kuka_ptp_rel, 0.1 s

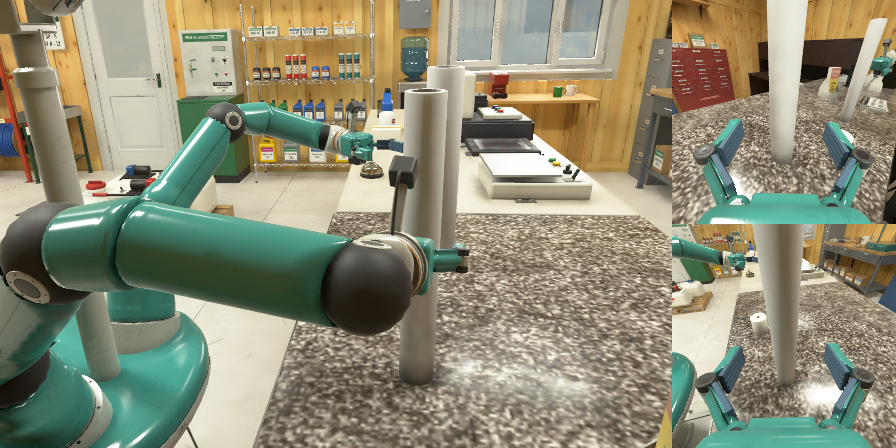R joints 9 35 59 54 84 84, 605 -145 242, 19 94 -28, 98 -19 0, 96. L joints 44 27 71 77 85 68, 567 439 228, 72 -70 0, -70 -72 0, 96. Torso joints 522. Camera 584 -705 491, -12 93 -36, 99 11 -3

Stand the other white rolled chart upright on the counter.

R: PTP_REL {A1 1.42, A2 0.43, A3 -3.08, A4 -0.02, A5 2.70, A6 1.32}
